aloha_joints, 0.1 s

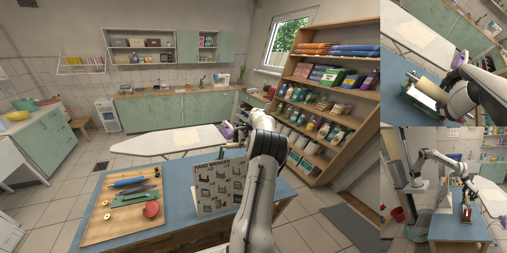R joints 36 40 66 -1 62 -55, 677 -379 197, -21 2 -98, 97 -9 -21, 37, tips 22 41 176, 34 100 178, 9 100 178, -14 60 80, -31 59 72. Torso joints 587. Base. Camera 31 135 816, 83 -18 -53, -21 -98 0
[0.631, 0.706, 1.154, -0.009, 1.074, -0.963, 0.27, 0.022, 0.041, 0.176, 0.034, 0.100, 0.178, 0.009, 0.100, 0.178, -0.014, 0.060, 0.080, -0.031, 0.059, 0.072, 0.587, 0.000, 0.000, 0.000]

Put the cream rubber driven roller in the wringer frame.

[0.633, 0.700, 1.183, 0.012, 1.046, -0.975, 0.17, 0.024, 0.072, 0.165, 0.031, 0.084, 0.174, 0.009, 0.084, 0.172, -0.014, 0.061, 0.079, -0.030, 0.059, 0.072, 0.587, 0.000, 0.000, 0.000]
